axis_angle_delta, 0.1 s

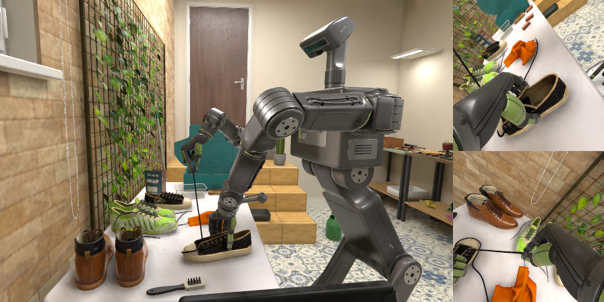R 459 -238 254, -1 22 -98, 98 -17 -5, 0, tips 15 38 126, 17 52 126, 7 44 66, -10 42 58, -21 41 53. L 383 -33 48, 1 -1 -100, 3 100 -1, 58, tips 16 -10 125, 21 -83 126, 4 -84 126, -13 -84 121, -27 -78 109. Base. Camera 643 811 467, -29 -95 -13, -96 29 2

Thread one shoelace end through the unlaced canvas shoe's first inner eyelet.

right position: -0.1 -3.2 1.9; rotation: -0.19 -0.98 0.00 2.0; thumb: 0.1 1.2 -0.4; index: 0.2 -1.0 -0.3; middle: 0.0 0.0 0.0; ring: 0.0 0.0 0.0; little: 0.0 0.0 0.0
left position: 0.0 0.0 0.0; rotation: 0.39 -0.03 0.92 0.1; gripper: 4.3; thumb: 0.1 -3.2 -0.6; index: -0.1 1.9 -0.2; middle: 0.1 1.1 -0.1; ring: 0.0 0.3 0.0; little: 0.0 0.0 0.0
base: 0.0 0.0 0.0
